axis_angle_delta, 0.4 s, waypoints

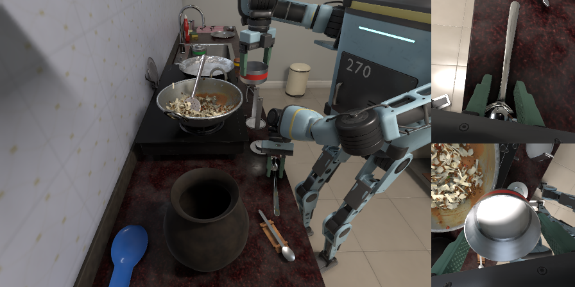R 400 -194 1155, 0 1 -100, -97 -25 -1, 93. L 385 -9 818, 33 55 -77, 86 -51 0, 33. Base. Camera 814 475 1453, -29 -73 -62, -92 38 -1

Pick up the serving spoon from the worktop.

right position: 0.0 0.0 0.0; gripper: 8.7
left position: 0.0 0.0 1.0; gripper: 4.0
